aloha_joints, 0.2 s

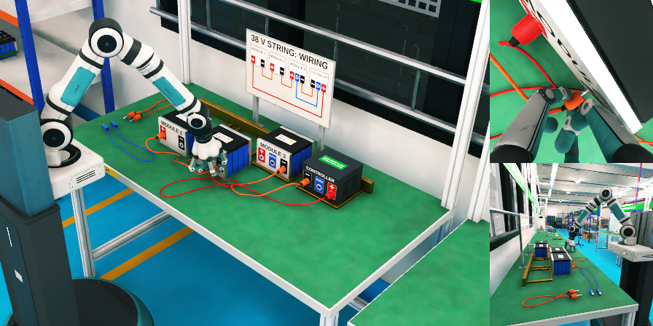R joints 33 27 116 19 26 42, 517 -251 49, 25 1 -97, -1 -100 -1, 19, tips 0 -13 148, -17 8 92, 10 17 146, -10 16 145, -26 -8 108. Torso joints 632. Base. Camera -843 -1760 1394, 60 59 -54, 71 -71 1
[0.570, 0.475, 2.029, 0.326, 0.450, 0.733, 0.12, 0.000, -0.013, 0.148, -0.017, 0.008, 0.092, 0.010, 0.017, 0.146, -0.010, 0.016, 0.145, -0.026, -0.008, 0.108, 0.632, 0.000, 0.000, 0.000]

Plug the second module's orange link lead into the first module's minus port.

[0.572, 0.471, 2.034, 0.328, 0.451, 0.729, 0.02, 0.000, 0.006, 0.136, -0.018, 0.008, 0.092, 0.004, 0.005, 0.139, -0.004, 0.003, 0.138, -0.026, -0.008, 0.109, 0.632, 0.000, 0.000, 0.000]
